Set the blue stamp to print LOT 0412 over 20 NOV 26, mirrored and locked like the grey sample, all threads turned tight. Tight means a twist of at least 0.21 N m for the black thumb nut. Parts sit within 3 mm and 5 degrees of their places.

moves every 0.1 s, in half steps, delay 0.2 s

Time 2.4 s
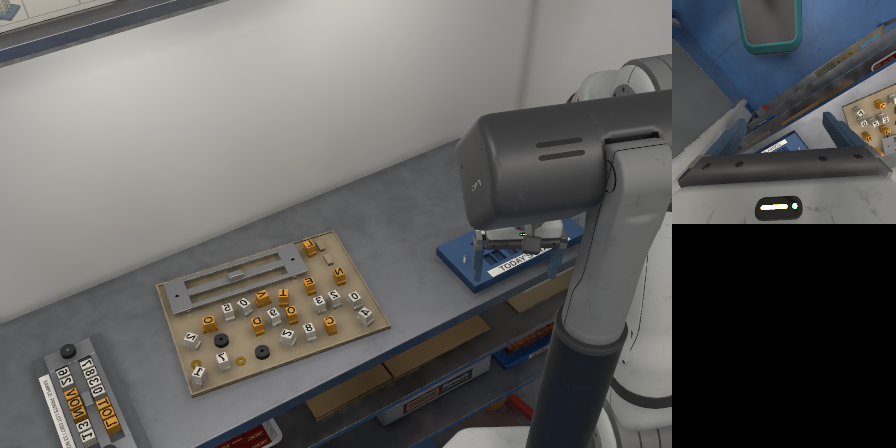C544 R566738462499600500400499500110e579612399

hold
B502500504
B507500515
B514500532
B520501550
R498500501 B526501567
R497500499 B530502581
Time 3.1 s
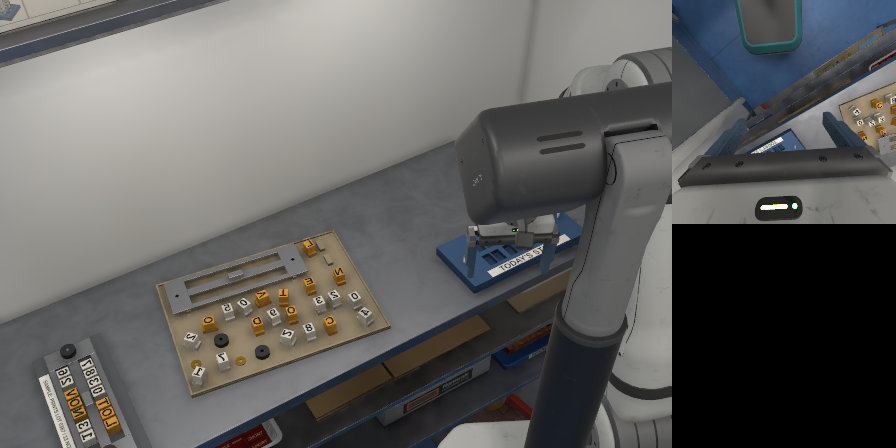C544 R561738466499600500400499494110e577612404

B534503592
B535505599
R498500501 B536506600
B534507594
B531509583
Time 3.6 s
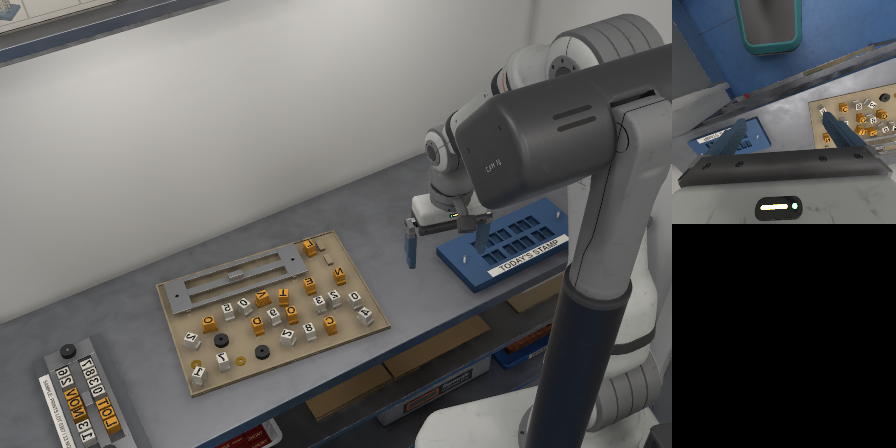C544 R536738474499600500404499473110e568612415

B525510568
B518511547
B511514522
R500500500 B504516502
R504500500
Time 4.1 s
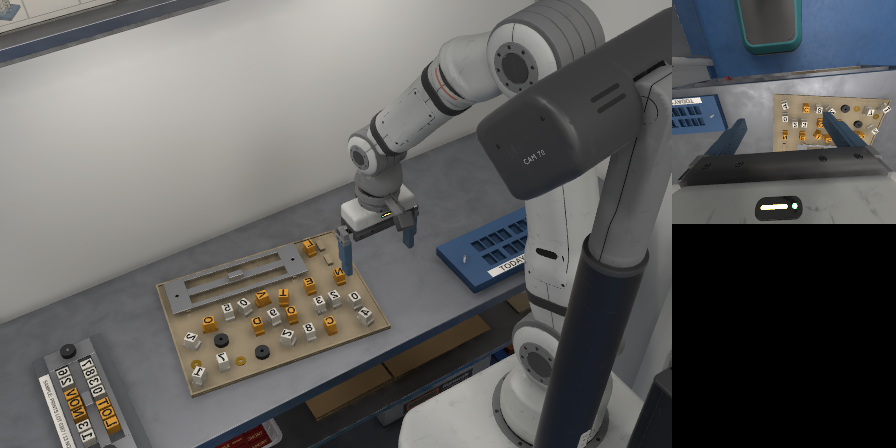C544 R510738474499600500414500449110e554612427

hold
hold
hold
hold
hold
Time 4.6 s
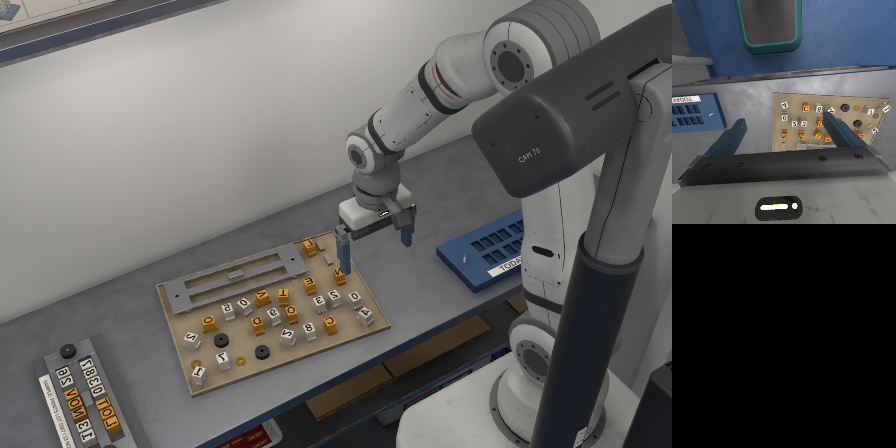C544 R511738474499600500414499450110e554612427

hold
R492506515500494500460 B500500500
R484512532500484500460
R471520556500470500460
R462526574500458500460
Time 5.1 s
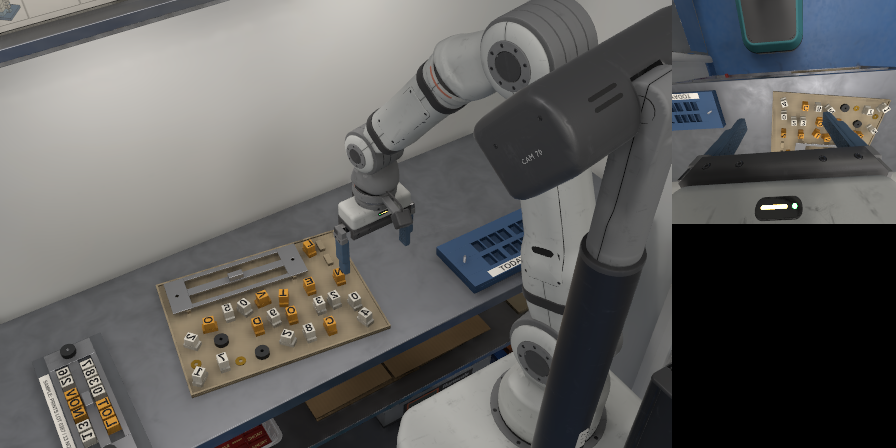C544 R509739477499600500417499445103e552613430

R455532588500444500460
R453536593500434500460
R453538591500428500460
R454540589500426500465
R455540588500426500500
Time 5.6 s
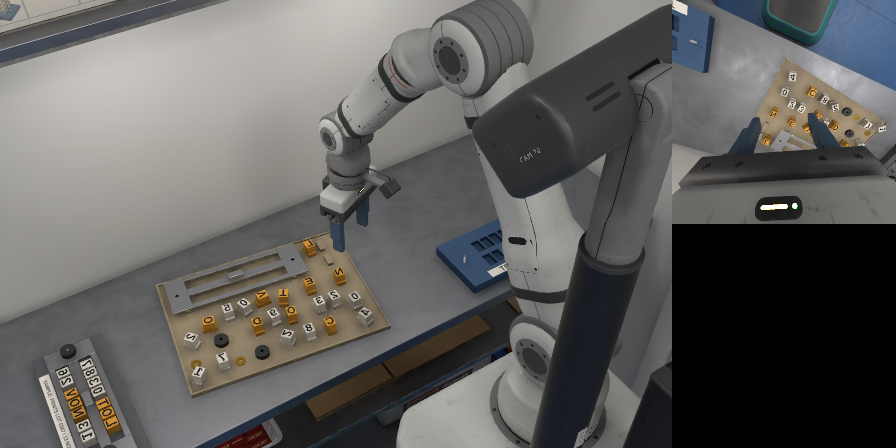C544 R498748500500600499457499410058e538624449

R457542587500428500500
R457550587503428501500
R456556585503430501500
R461562576501438502500
R467566562501448502500
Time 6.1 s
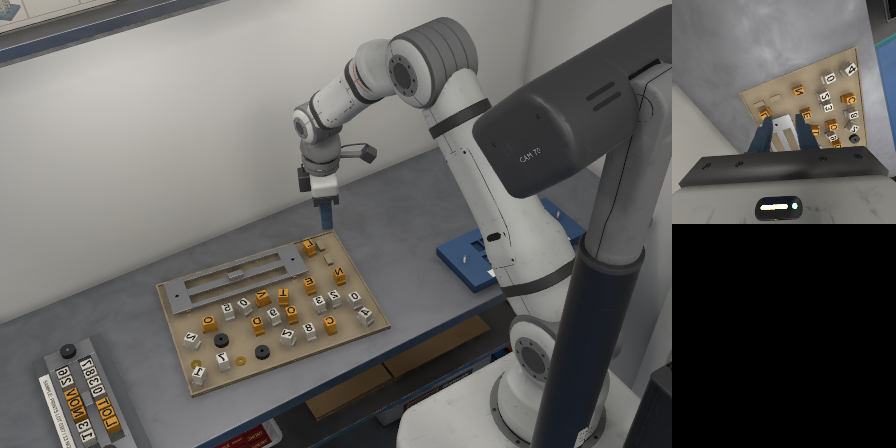C544 R487759522500600499518499402032e529638464

R480560538501464502500
R490548516502480499500
R497530504503492501500
R500516500
R502506499500500500500
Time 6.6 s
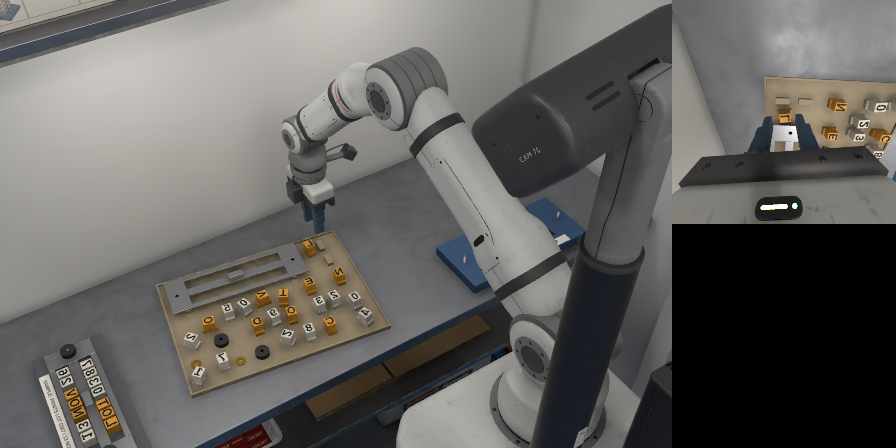C544 R480775534500600500551500414032e522657477

R500502500
hold
hold
hold
R489510492
R480524485501500502500
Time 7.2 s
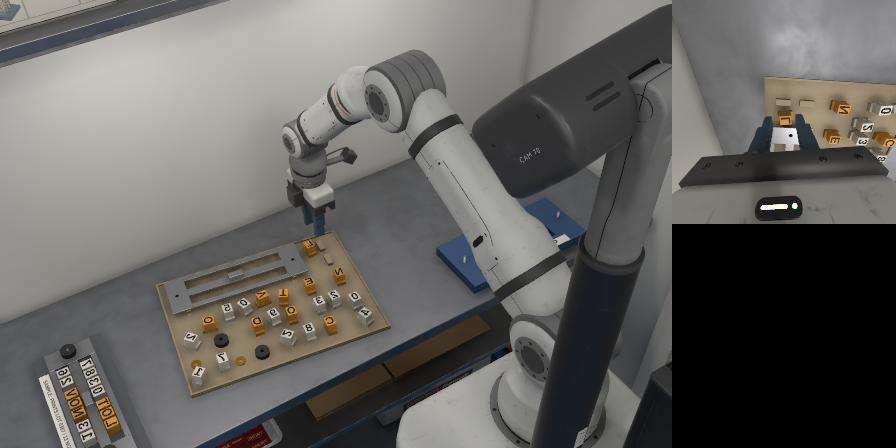C544 R481776534500600500551500414032e522657477

R481540487
R489548492
R496542497
R500526500
R502512499
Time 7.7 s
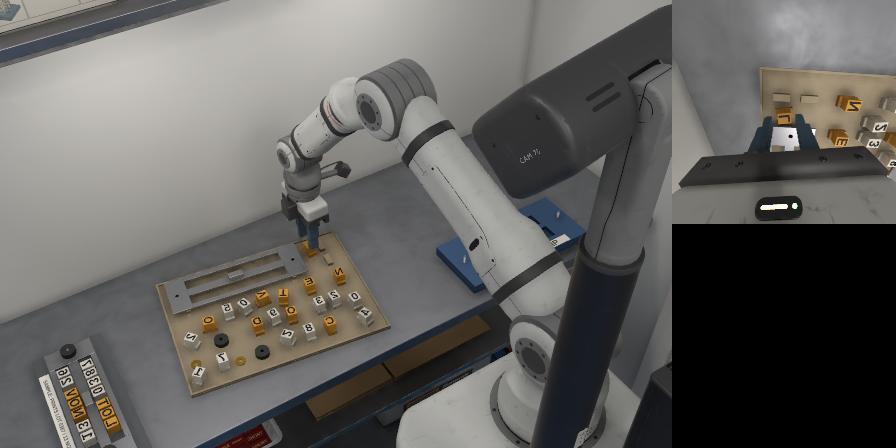C544 R477785531500600500551500414032e518663479

hold
R500500500
hold
R500500500500500500468
hold
hold
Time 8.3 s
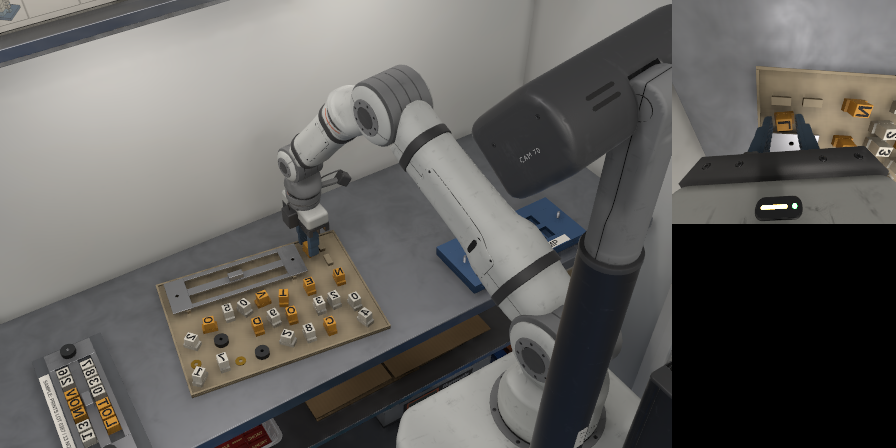C544 R477788531500600500551500414032e517664479

hold
hold
hold
R500496500
R500480500
R502462499
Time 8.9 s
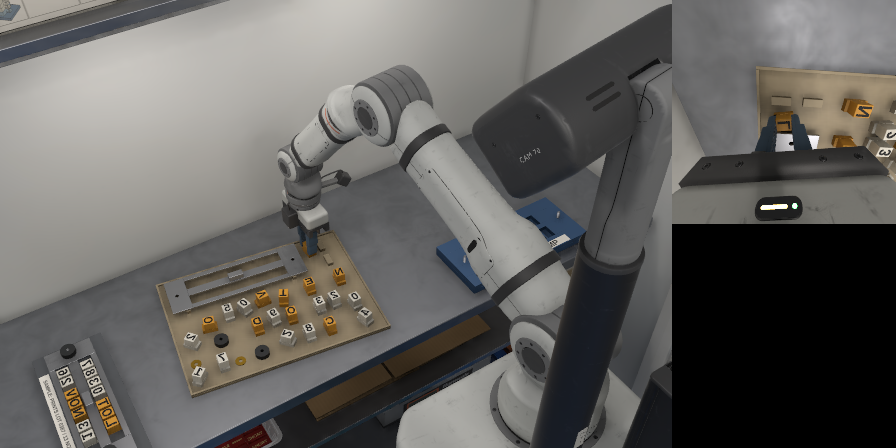C544 R477788531500600500551500414020e517664479

R516438501
R535424503
R568432508
R596452512
R613472515
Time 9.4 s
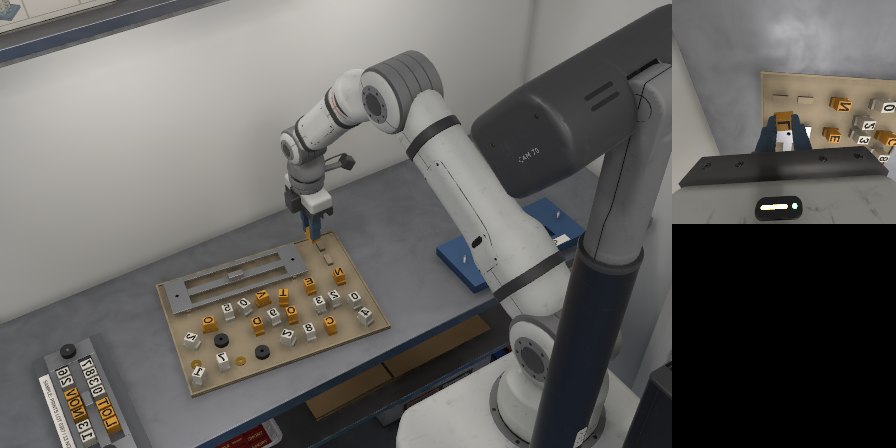C544 R482774532499600501551501414020e525652475

R618484515
R620492514
R618498515
R618500515500502500500
R620500514
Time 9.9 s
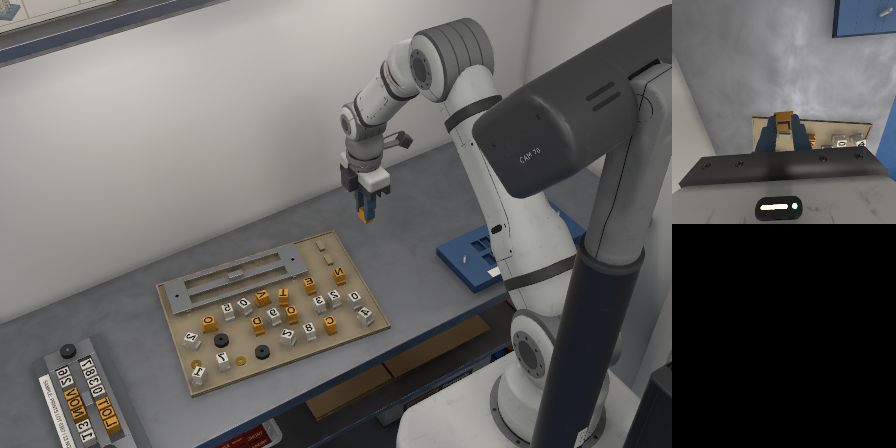C544 R513768536499600500551501414020e542643477

R620498514
R620498514
R618500515
R618500515
R619500512499502498500
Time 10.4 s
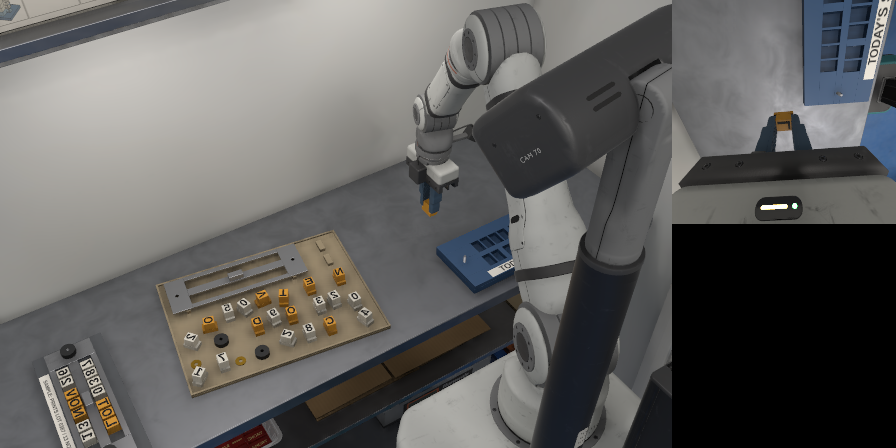C544 R546768540499600501550501414020e560640479

R619500512
R618504515
R616508516
R611516514
R596526510
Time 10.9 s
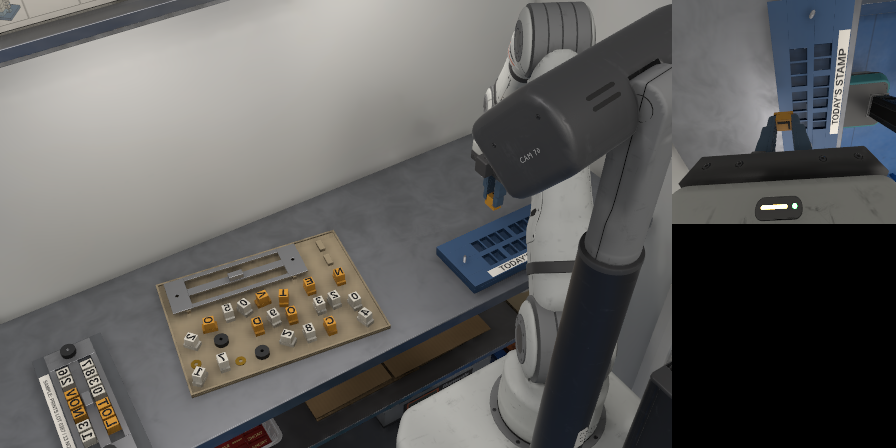C544 R578769544499600500550501413020e578642482

R558536506
R521542503
R501532502
R498518501
R499508498
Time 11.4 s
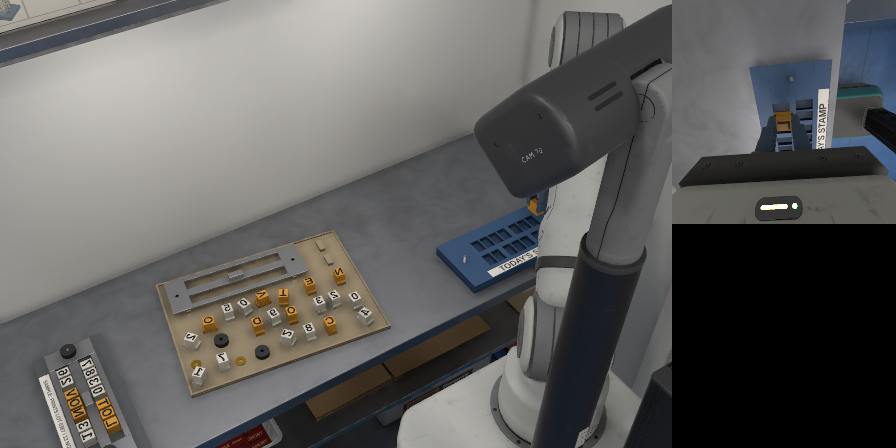C544 R595777546500600500550500413020e586649486

hold
hold
R500498500
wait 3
R500512504
R500522509
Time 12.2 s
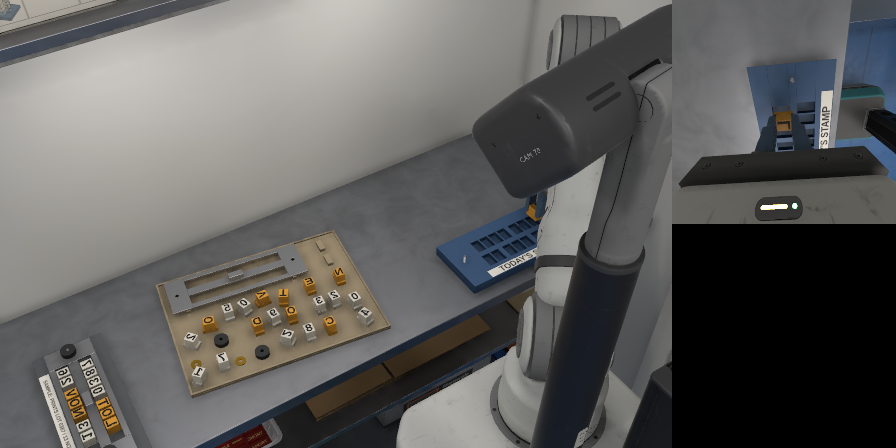C544 R595779546500600500550501413020e586650487

R499520507
R499510503
R499508498
R500512500
R500514500
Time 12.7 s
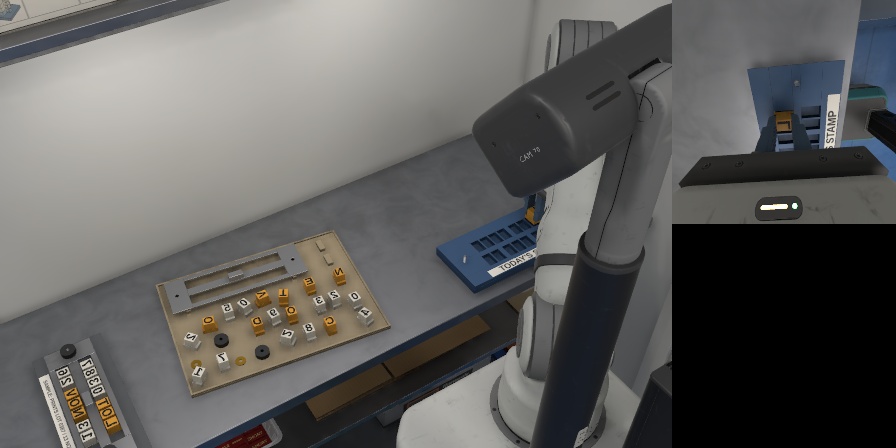C544 R595783547500600500550501413020e586653489

R500512500
R500508500
hold
hold
R500500500500500500512
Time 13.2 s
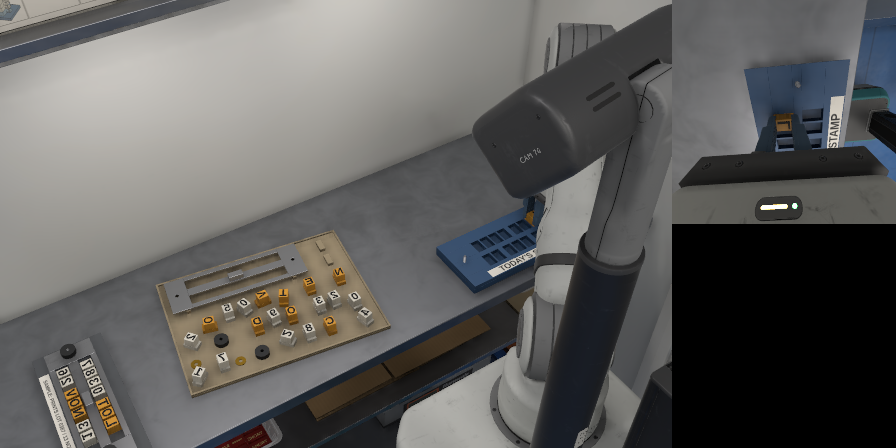C544 R595786547500600500550500413020e586655490

hold
hold
hold
hold
hold
R500490500
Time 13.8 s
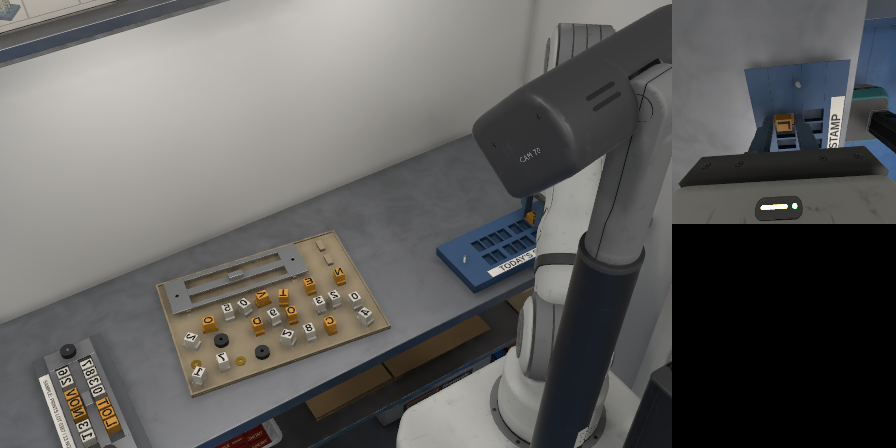C544 R595786547500600500550500413032e586655490

R500474500
R486456493500498500500
R461444483500492500500
R432448473500486500500
R408464464500482500500
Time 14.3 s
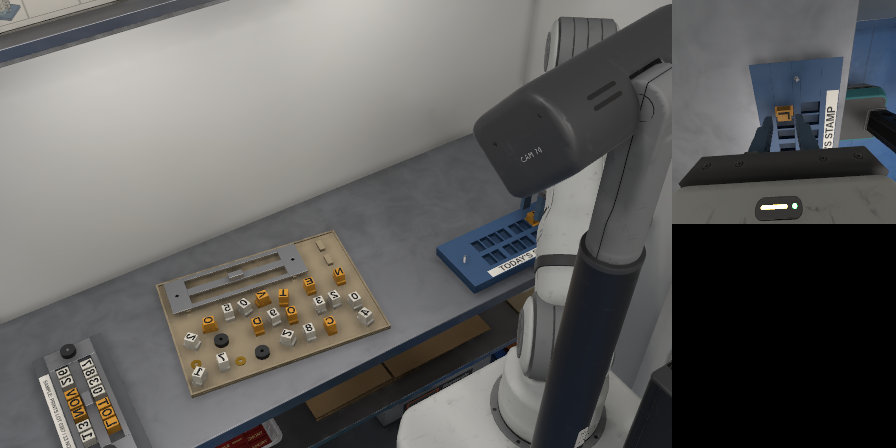C544 R591777545500600501552501415032e583648486

R394480459498480501500
R391490457498478501500
R390496455500478500500
R390498455500476500500
R391500457500474500500
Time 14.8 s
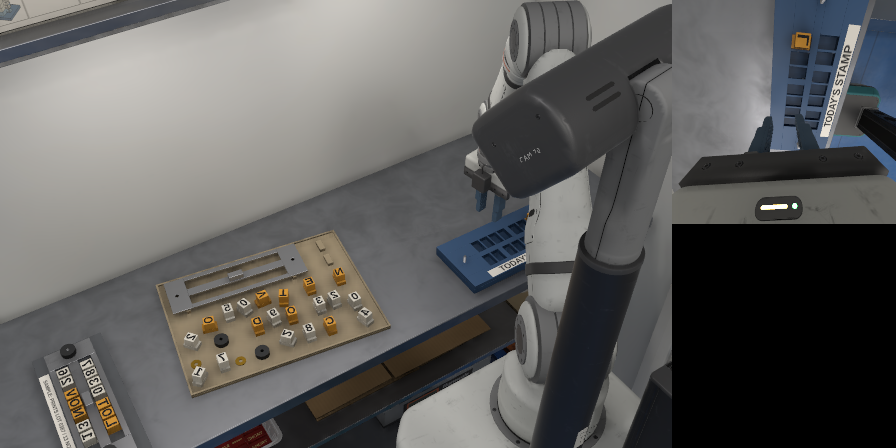C544 R566772536500600500566500425032e571640480

R389500458499474503500
R389500458499472503500
R390500455500472500500
R390500455500470500500
R390500455498470501500
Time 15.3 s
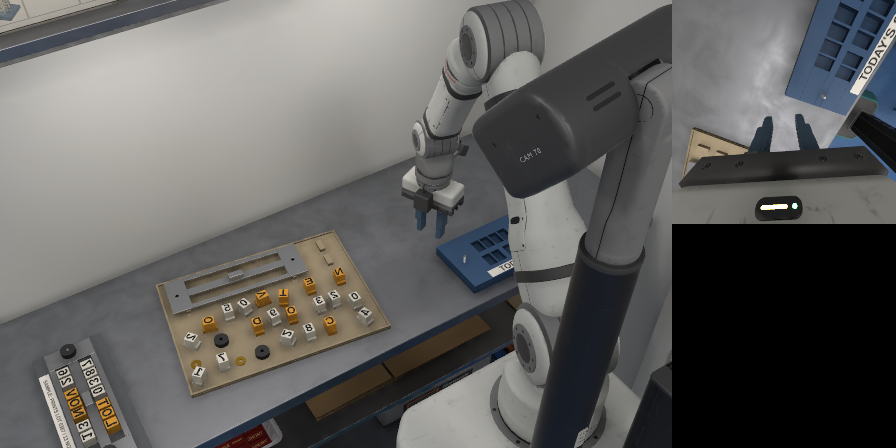C544 R533772522500600500584500445032e550637473

R391500457498470501500
R389500458501470502500
R389500458501472502500
R390500455500472500500
R391500457500470500500
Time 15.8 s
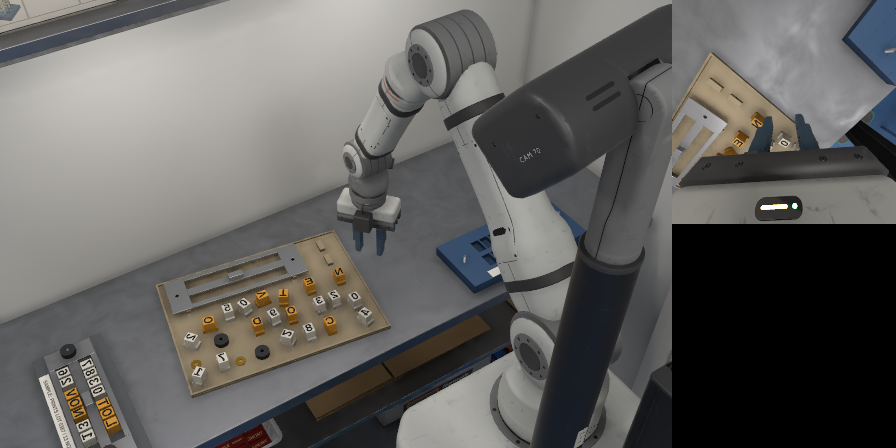C544 R503772510500600500596500471032e532638466

R391498457499472503500
R391498457499472503500
R391500457500472500500
R388500456500474500500
R388502456500476500500
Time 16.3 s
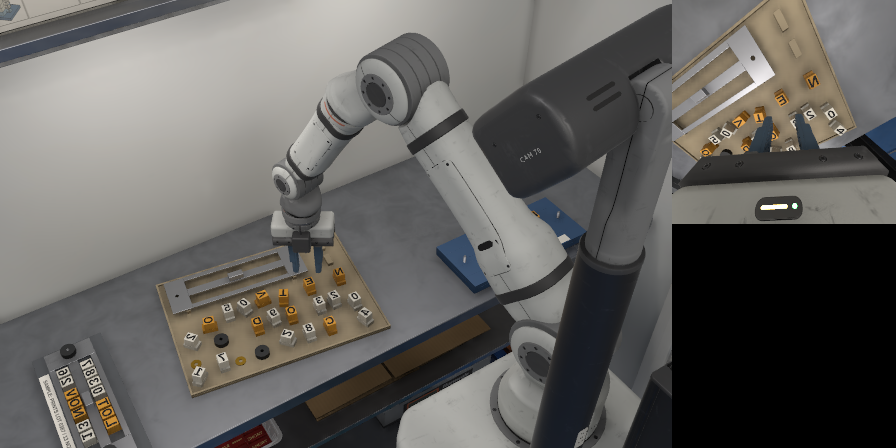C544 R473772499500600500600500498032e516642458

R391502457501478502500
R391504457499478503500
R395510457498480501500
R403520460500482500500
R423526468501486502500
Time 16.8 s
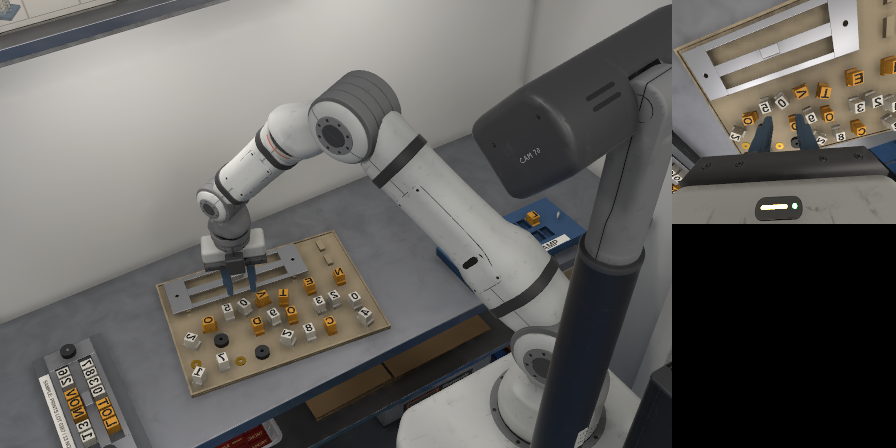C544 R443773487500600500598500519032e501652451

R451532481501490502500
R479530492
R493522499
R498510501
R502504499
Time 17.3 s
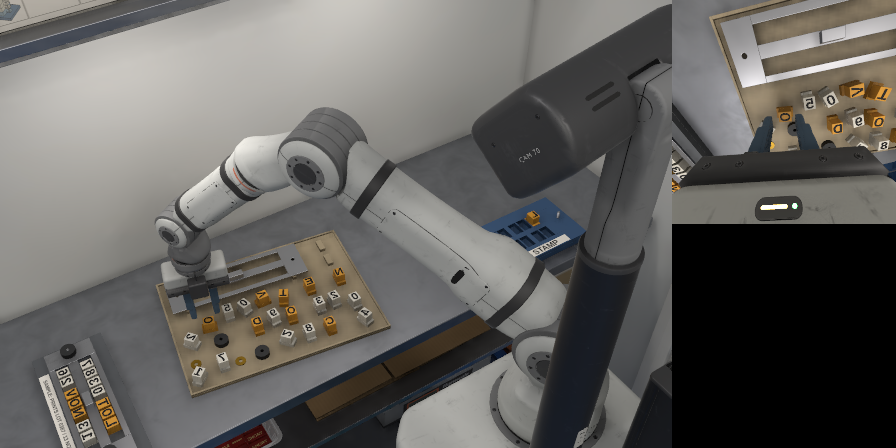C544 R430781482500600501596500527032e493662449

hold
hold
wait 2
R504516498
R506530495498500501500
R505532496
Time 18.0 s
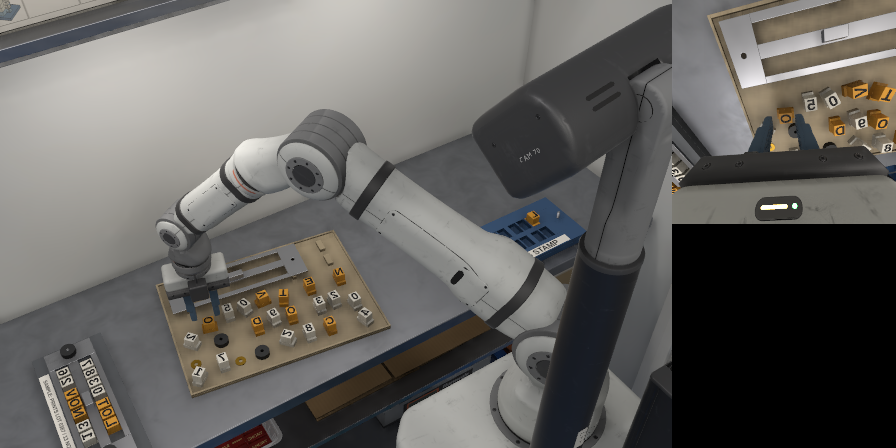C544 R430781482500600501596500527032e493663449

R502524499
hold
R500504500
hold
hold
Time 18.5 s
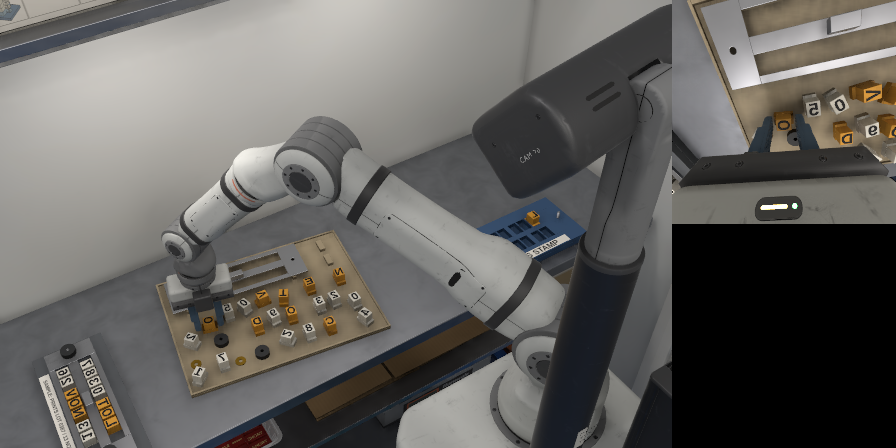C544 R431788481499600500596501527032e491666450

R500498500500500500468
hold
hold
hold
hold
hold
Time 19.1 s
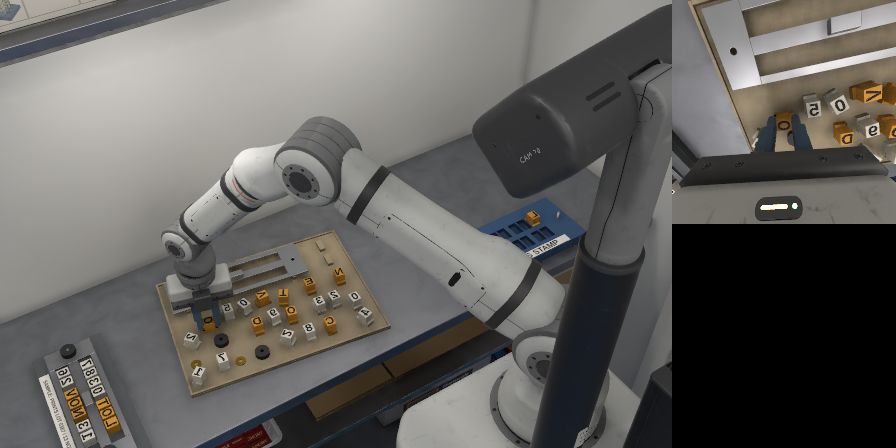C544 R431788481499600500596501527020e491666450

R502496499
R500482500
R503462501
R513438505500504500500
R530422512500510500500
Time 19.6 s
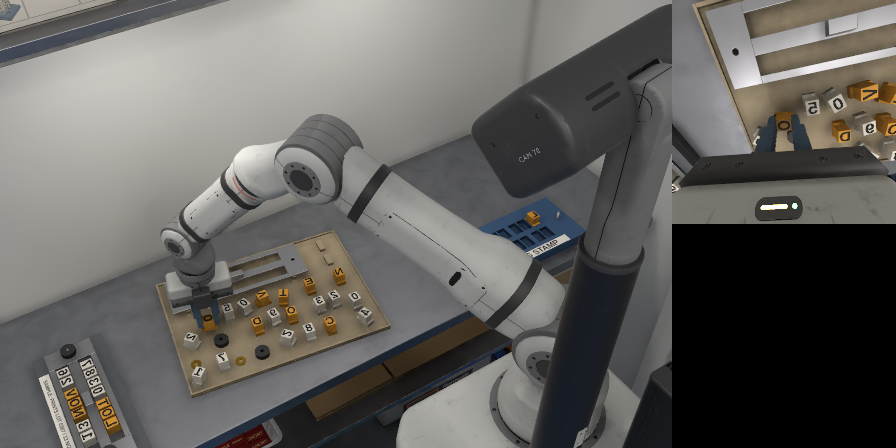C544 R432784481499600500596501527020e493663449

R565432525500514500500
R593454538500518500500
R607474544500522500500
R610484545499522498500
R611492542499524498500
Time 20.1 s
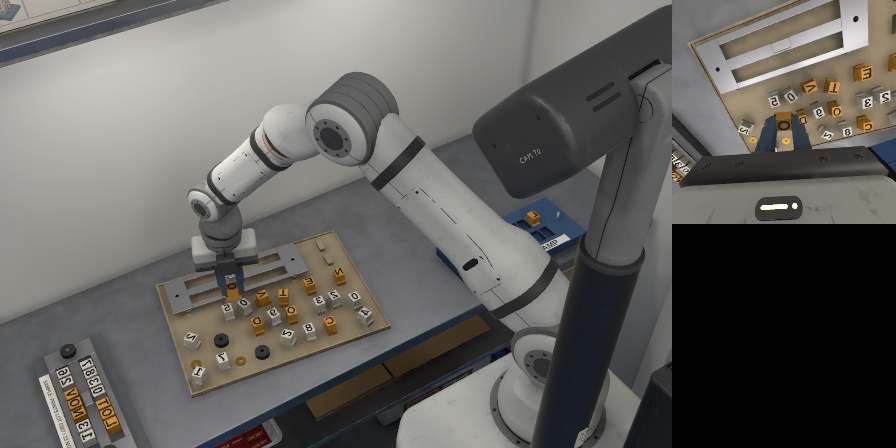C544 R450769489499600500599501512020e507646452

R612498544499526498500
R612500544502526499500
R612500544502528499500
R612498544500530500500
R612498544499530498500
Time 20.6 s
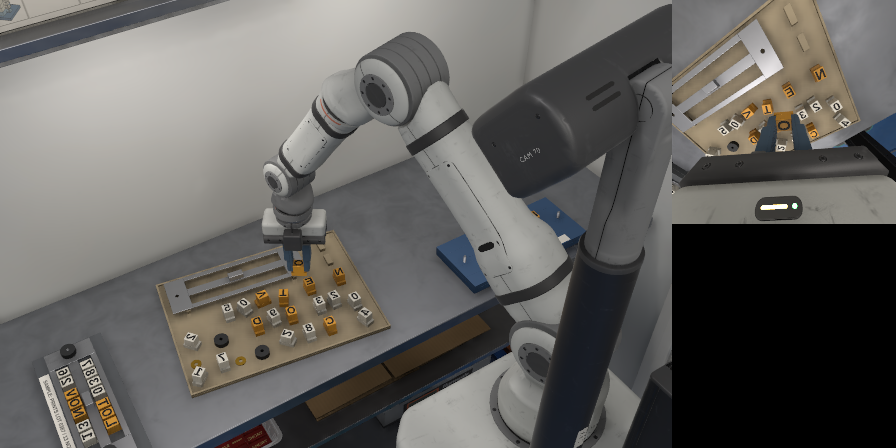C544 R481768501499600500599501488020e522638459

R612500544499528498500
R612500544499530498500
R610498545502530499500
R612500544502530499500
R611500542499530498500
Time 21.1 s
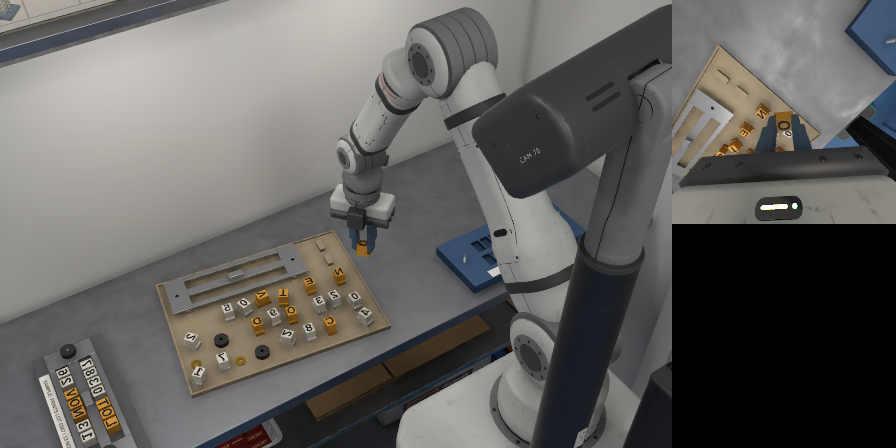C544 R512768513499600500592501460020e539634466

R612500544499530498500
R612498544500530500500
R612498544500530500500
R612500544501528497500
R612502544501526497500
